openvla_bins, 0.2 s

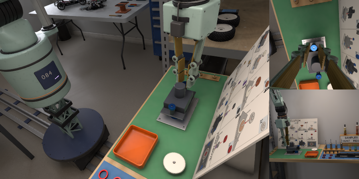R 172 -37 585, 13 77 62, 66 40 -63, 29. Camera 475, -15 -75 -65

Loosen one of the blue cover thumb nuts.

128 129 129 137 174 164 42
